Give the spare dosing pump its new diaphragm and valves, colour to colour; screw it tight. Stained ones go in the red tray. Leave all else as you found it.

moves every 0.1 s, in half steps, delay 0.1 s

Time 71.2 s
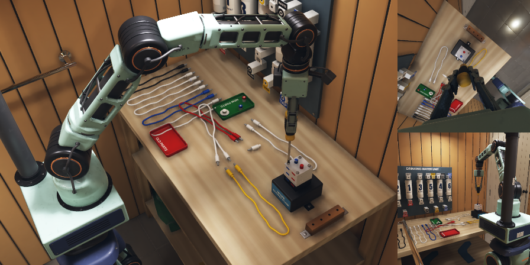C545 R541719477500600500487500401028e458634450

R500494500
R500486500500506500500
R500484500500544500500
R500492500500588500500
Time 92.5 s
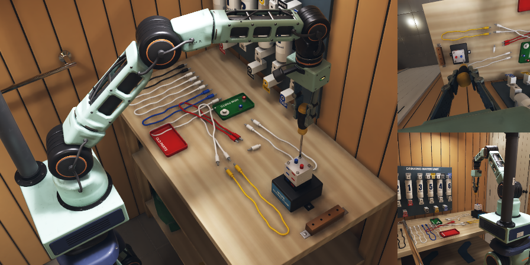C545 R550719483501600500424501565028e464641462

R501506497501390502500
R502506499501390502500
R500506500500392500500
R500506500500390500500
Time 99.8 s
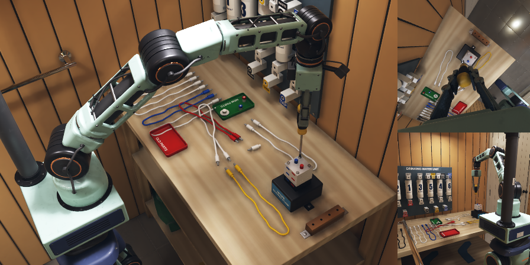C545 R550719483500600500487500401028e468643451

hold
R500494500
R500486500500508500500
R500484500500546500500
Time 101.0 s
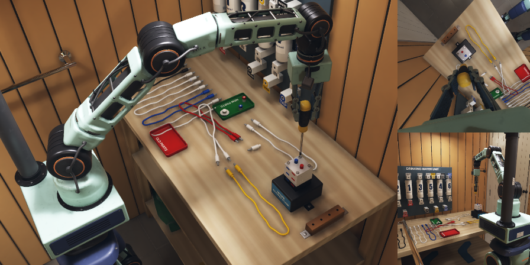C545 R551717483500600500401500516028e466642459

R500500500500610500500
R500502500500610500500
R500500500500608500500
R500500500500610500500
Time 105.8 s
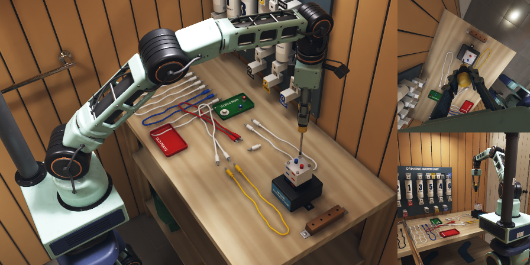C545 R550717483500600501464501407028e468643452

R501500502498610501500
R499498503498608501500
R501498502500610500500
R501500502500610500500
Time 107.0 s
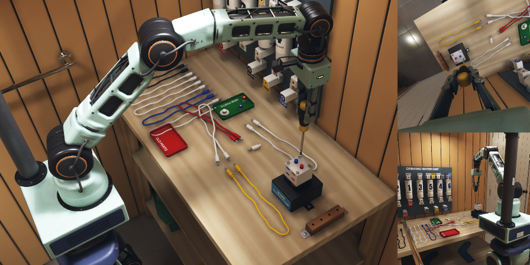C545 R551717483500600500483500599028e465643464

R499500498500612500500
R499500498500610500500
R499500498500610500500
R499500498500610500500
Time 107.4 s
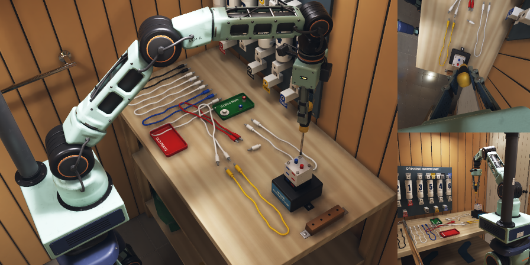C545 R551717483500600500562500578028e464643468

R497500499500610500500
R497502499498610501500
R498504501498602501500
R499510503500564500500
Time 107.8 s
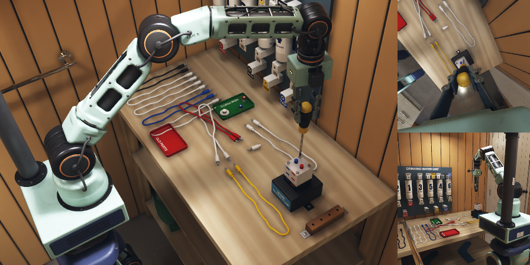C545 R550717482500600500598500518028e463643470

R500516500500516500500
R500512500500458500500
R499508498500412500500
R499508498500392500500
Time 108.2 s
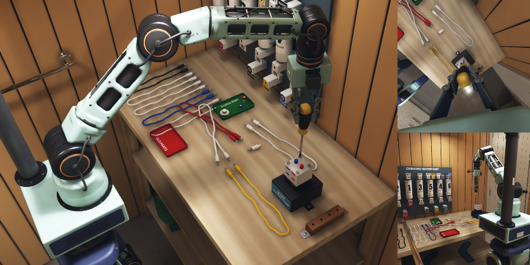C545 R550719483500600500595500532028e463643470

R501508497500388500500e503498488
R502508499500388500500
R500508500498388501500
R500508500498388501500
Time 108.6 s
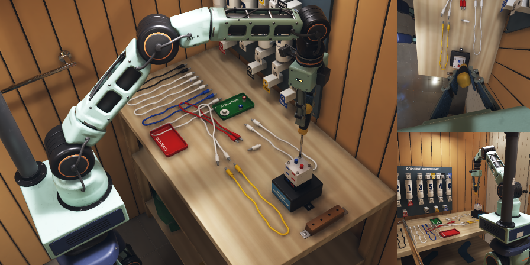C545 R550719483501600500541500591028e464642467

R501508497500386500500
R501508497501386502500
R501506497498388501500
R499506498498388501500
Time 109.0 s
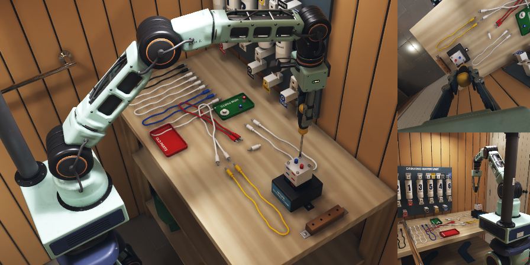C545 R550719483500600501459500591028e465642463

R499506498498388501500
R501506497498388501500
R500506496500388500500
R500506496500386500500
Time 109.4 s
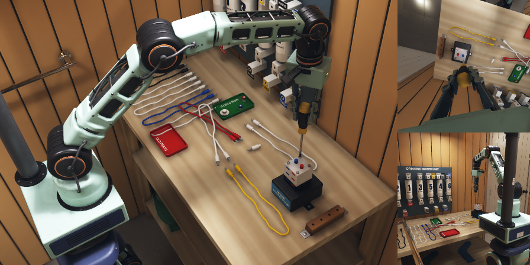C545 R550719483500600501405500531028e465642459

R501506497498386501500
R502506499498388501500
R501506497498388501500
R501506497500388500500
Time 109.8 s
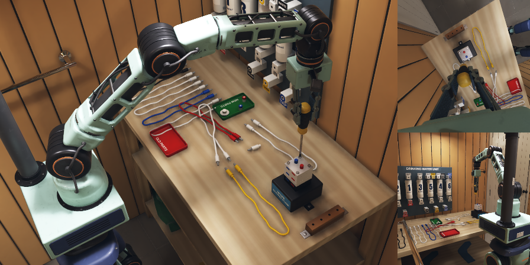C545 R550719483500600500413500450028e467642455

R501506497500386500500
R501506497500388500500
R501506497500396500500
R501506497500434500500
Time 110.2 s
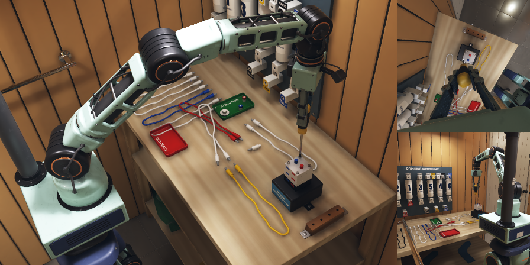C545 R550719483500600501477500403028e468643451

hold
hold
R499506498498498501500
hold
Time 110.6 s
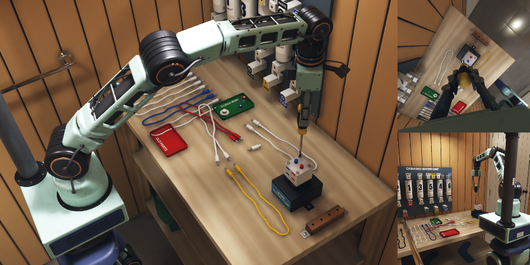C545 R550719483500600501487501401028e468643451

R499504498
R501494497
R501484497498506501500
R500484500498546501500
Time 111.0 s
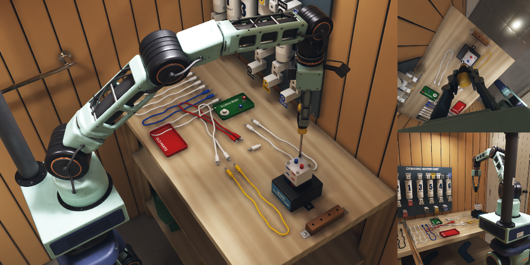C545 R551718482499600500485500401028e468643451

R499492503499588498500
R501498502499606498500
R501500502500610500500
R501500502500610500500
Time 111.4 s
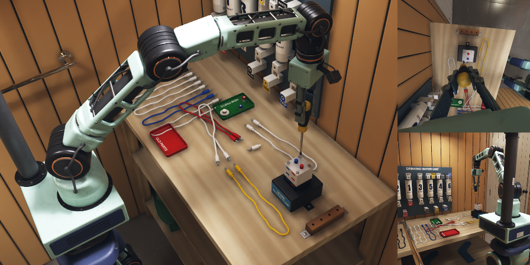C545 R550717483500600500430500429028e467642454

R501500502500610500500
R501498502500608500500
R502498499500612500500
R502500499498610501500
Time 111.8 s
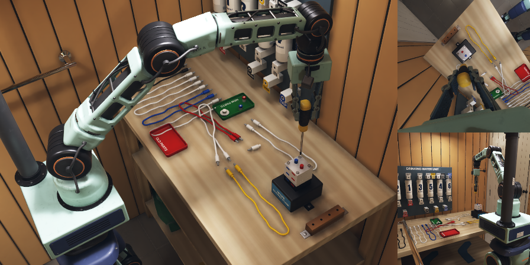C545 R551717483500600500401500515028e466642458

R501500502500610500500
R500500500500610500500
R501500497500612500500
R502500499500610500500
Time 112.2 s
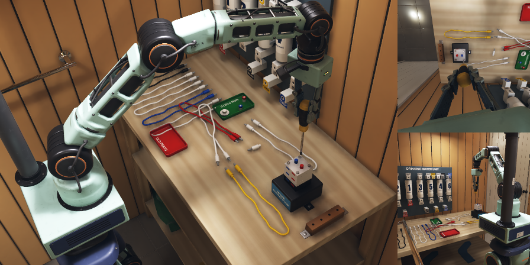C545 R551717483500600500437500578028e465642461

R500500500501608502500
R497500499501612502500
R499500498498610501500
R499500498498610501500
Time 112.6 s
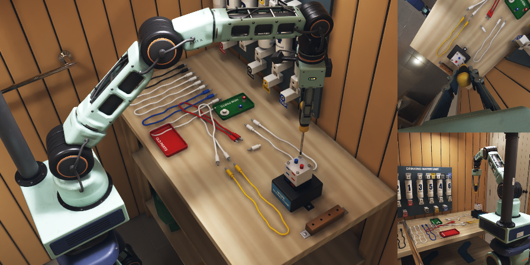C545 R551717483500600500525500597028e465643466

R500500500500610500500
R499500498500610500500
R497500499500610500500
R497502499498612501500
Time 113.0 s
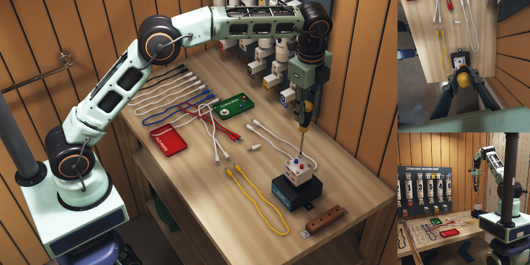C545 R551717482500600500589500547028e464643469

R498504501498604501500
R498510501500566500500
R500516500500514500500
R500512500500456500500
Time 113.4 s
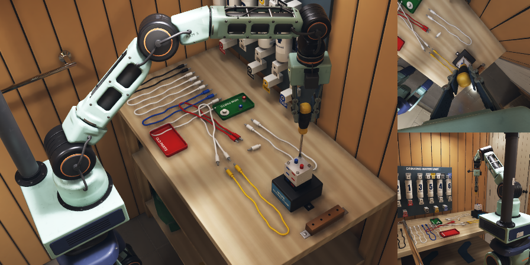C545 R550719483500600500600500499028e463644472

R499508498500412500500
R499508498500392500500
R501508497500388500500
R502508499500388500500
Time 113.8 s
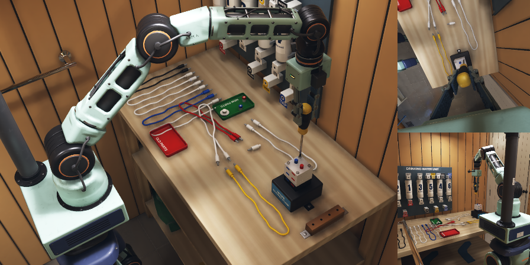C545 R550719483501600500581499559028e463642469

R502508499498388501500
R500508500498388501500
R499508498500388500500
R501508497500388500500
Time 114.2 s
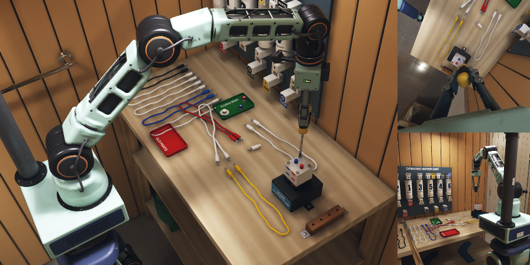C545 R550719483501600500500500600028e464641464

R501506497499388503500
R501506497498388501500
R499506498500388500500
R499506498500386500500
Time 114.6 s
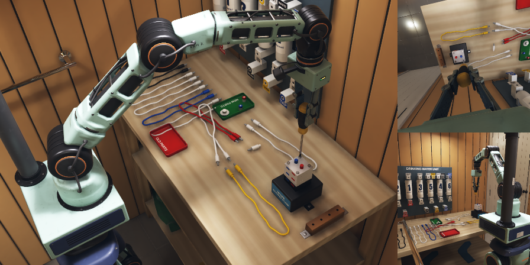C545 R550719483500600501434500575028e465642461

R501506497498386501500
R501506497498386501500
R501506497498388501500
R501506497498388501500
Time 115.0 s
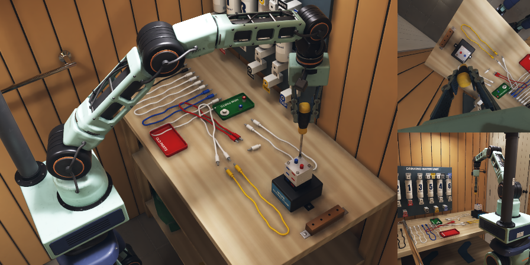C545 R550719483500600500401500489028e466642456

R501506497500388500500
R500506496500388500500
R501506497500390500500
R501506497498388501500
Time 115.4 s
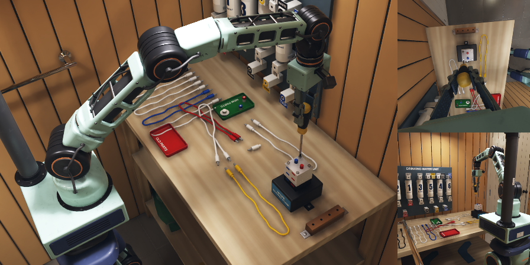C545 R550719483500600501441501419028e468643452

R501506497498396501500
R499506498500432500500
hold
hold
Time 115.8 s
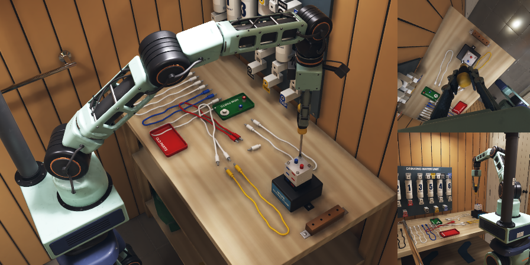C545 R550719483500600501487501401028e468643450

R502506499498498501500
hold
R501504497
R501494497
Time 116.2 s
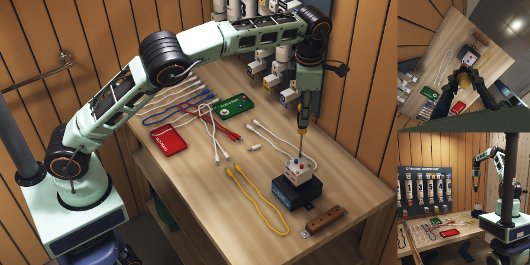C545 R550719483500600501487501401028e468643450

R499486498498508501500
R500484500498546501500
R499492503500588500500
R501498502500606500500
